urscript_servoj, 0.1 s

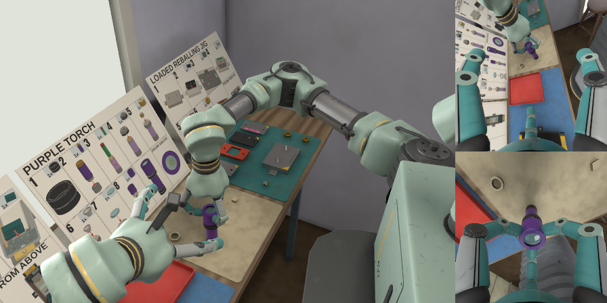R joints 96 43 -93 112 -121 110 15, 458 -202 102, -1 -1 -100, -96 -30 2, 33, tips 0 -22 132, 22 13 132, -21 14 132. L joints 72 32 -41 110 -104 97 -133, 450 23 282, -3 -80 -60, -100 0 5, 142, tips 0 82 147, 71 -41 147, -71 -41 147. Torso joints 313. Camera 233 420 794, 22 -76 -61, -96 -27 -1
servoj([1.6711, 0.7587, -1.6232, 1.9478, -2.1118, 1.9154, 0.2690]) # right
rq_move(196) # right
set_thumb([0.000, -0.022, 0.132]) # right
set_index([0.022, 0.013, 0.132]) # right
set_middle([-0.021, 0.014, 0.132]) # right
servoj([1.2652, 0.5659, -0.7079, 1.9132, -1.8199, 1.6982, -2.3169]) # left
rq_move(0) # left
set_thumb([0.000, 0.082, 0.147]) # left
set_index([0.071, -0.041, 0.147]) # left
set_middle([-0.071, -0.041, 0.147]) # left
set_torso([0.313])

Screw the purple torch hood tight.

servoj([1.5950, 0.7593, -1.5344, 1.9444, -2.1915, 2.0095, 0.9276]) # right
rq_move(223) # right
set_thumb([0.000, -0.009, 0.125]) # right
set_index([0.002, 0.003, 0.120]) # right
set_middle([-0.003, 0.003, 0.120]) # right
servoj([1.2658, 0.5653, -0.7085, 1.9119, -1.8200, 1.6984, -2.3172]) # left
